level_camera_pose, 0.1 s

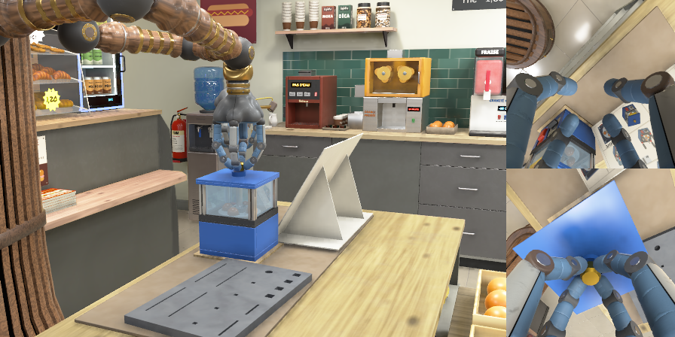R -39 247 1429, 0 100 0, -19 -1 -98, 19, tips 0 -20 177, 19 -1 178, 0 19 178, -20 0 178. L -55 235 1740, 0 100 0, 41 0 91, 56, tips 0 38 179, 38 0 179, 0 -38 179, -38 0 179. Base. Camera 493, 0 18 98, 100 1 0
R490562607500600500481499402019t500500500i500500500m500500500r500500500 L486559685500600500541500591056t500500500i500500500m500500500r500500500 B500500500

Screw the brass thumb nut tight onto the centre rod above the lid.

R490562607500600500481500402007t500499500i501500500m500501500r499500500
